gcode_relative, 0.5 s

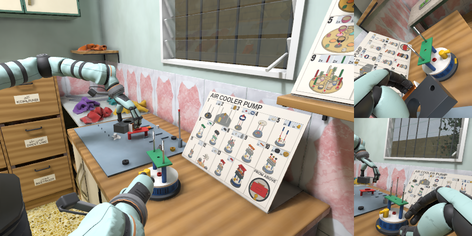R 380 -345 163, 13 74 -66, 90 19 39, 12, tips 13 27 104, 18 52 106, 4 52 105. L 543 26 174, -1 1 -100, -51 86 1, 53, tips 12 -8 105, 18 -72 105, 4 -73 105. Base. Camera 217 -728 464, 56 77 -32, 81 -59 -1

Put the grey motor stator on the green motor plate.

T1 G91 G1 X0.1 Y-0.4 Z-0.2 A0.0 B0.0 C0.0 S11.9
T2 G91 G1 X7.2 Y-84.6 Z45.2 A0.2 B-0.6 C20.2 S37.8
